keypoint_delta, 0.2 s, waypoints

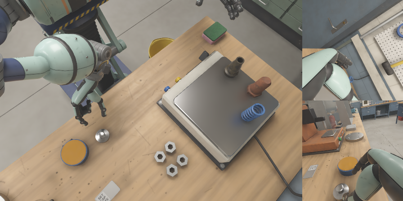R -174 646 180, 31 74 -59, -88 0 -47, 32, tips 15 14 124, 15 79 125, 6 44 75, -10 40 67. L 192 390 418, 2 7 -100, -97 -23 -4, 96, tips 15 12 123, 21 -106 124, 4 -106 125, -13 -107 122. Camera 1607, 3 93 35, 100 -3 0

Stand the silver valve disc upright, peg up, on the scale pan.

R501507493495500497506500503t500505500i500495500m501500500r500499499 L500500500500500500500500500
